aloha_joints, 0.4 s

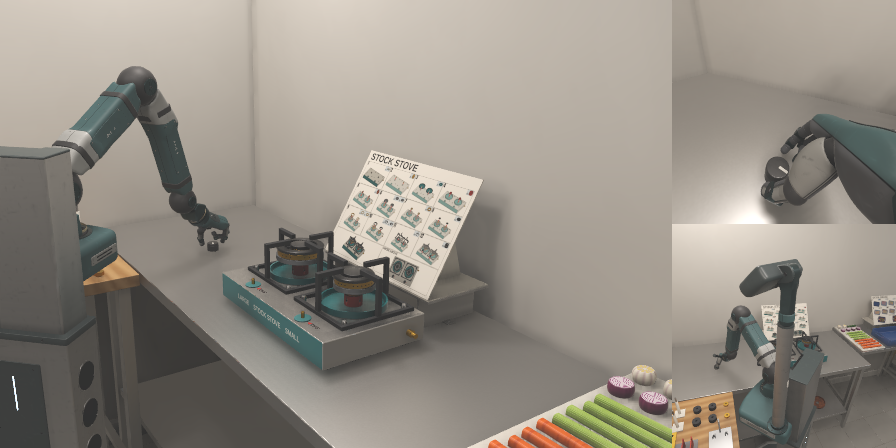R joints 19 45 117 -29 44, 611 -151 30, 41 31 -86, 60 -80 0, 32, tips 15 15 124, 15 79 125, 6 44 74. Torso joints 684. Base. Camera -1289 -912 695, 94 18 -29, 20 -98 1
[0.328, 0.794, 2.044, -0.510, 0.776, 0.33, 0.015, 0.015, 0.124, 0.015, 0.079, 0.125, 0.006, 0.044, 0.074, 0.684, 0.000, 0.000, 0.000]

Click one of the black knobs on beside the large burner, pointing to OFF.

[0.331, 0.841, 2.063, -0.627, 0.876, 0.21, 0.015, 0.022, 0.124, 0.015, 0.070, 0.125, 0.006, 0.044, 0.074, 0.684, 0.000, 0.000, 0.000]
